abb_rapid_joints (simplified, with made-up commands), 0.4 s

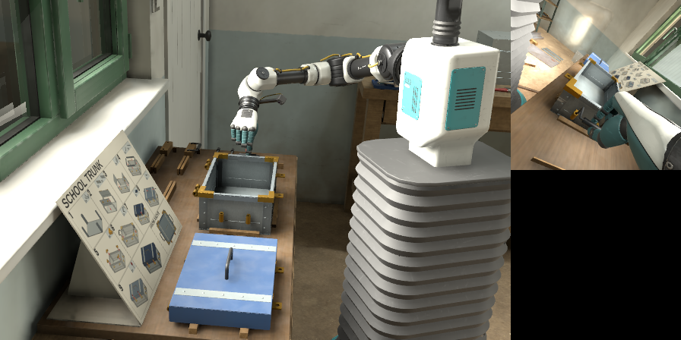R joints 0 73 104 117 -63 -65, 403 -358 121, 8 23 -97, 38 89 24, 0, tips 15 36 124, 16 57 127, 6 44 66, -10 38 59, -21 38 54. Torso joints 311. Base. Camera 876 1268 765, -27 -88 -38, -96 28 4
MoveAbsJ [-0.5,72.5,104.1,116.8,-63.4,-64.6], v10, fine, tool0;
g_MoveTo 0.0;
Set_thumb [15.0,36.5,124.1];
Set_index [15.7,57.0,126.6];
Set_middle [6.2,43.9,66.2];
Set_ring [-9.7,38.2,59.3];
Set_little [-20.8,38.3,54.2];
Set_torso [311.2];
Set_base [0.0,0.0,0.0];

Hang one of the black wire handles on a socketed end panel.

MoveAbsJ [-1.2,72.4,101.7,120.9,-62.9,-69.9], v50, fine, tool0;
Set_thumb [17.0,54.0,117.5];
Set_index [18.9,38.3,119.6];
Set_middle [6.2,43.8,66.8];
Set_ring [-9.9,38.1,58.9];
Set_little [-20.3,38.3,54.4];
